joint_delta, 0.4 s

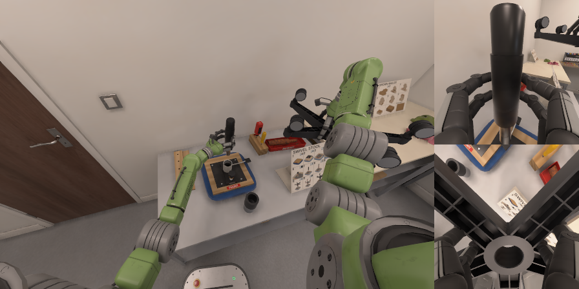R joints 35 66 34 13 119 149 115, 585 -551 1174, 0 0 -100, 86 -51 0, 118, tips 17 -64 145, 18 70 144, -18 45 146, -18 -40 146. L joints -17 -1 54 39 95 -38 15, 689 -133 1077, 65 -76 -2, -76 -65 1, 42, tips 19 28 145, 18 -30 146, -18 -29 145, -18 28 145. Torso joints 760. Base. Camera 120 -14 1608, 70 -7 -72, -10 -100 0

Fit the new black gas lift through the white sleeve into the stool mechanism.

R496505511487489503498485t503562492i495423491m497428458r497568461 L500493511503492499511485t500454474i501563450m501561449r501439453 T456 B500500500
